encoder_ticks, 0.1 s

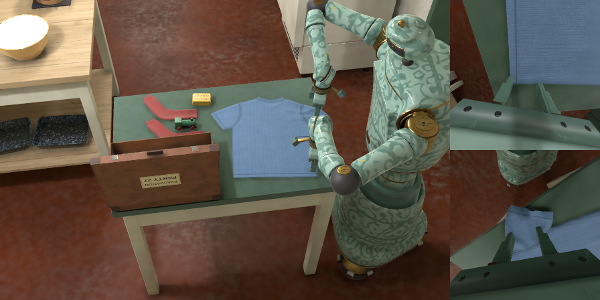R joints 115 36 -123 136 -122 78 -91, 344 -148 44, 1 -1 -100, 21 98 -1, 45. L joints 99 38 -104 126 108 -94 105, 388 134 42, 0 1 -100, -20 -98 0, 46. Torso joints 252. Base. Camera 687 1314 1542, 2 -64 -77, -100 -1 -2
3357,2459,654,3594,655,2937,1014,45,3177,2484,864,3478,3275,975,3246,46,252,0,0,2048

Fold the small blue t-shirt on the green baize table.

3349,2466,666,3595,652,2951,1078,43,3172,2487,871,3476,3278,967,3171,43,252,0,0,2048
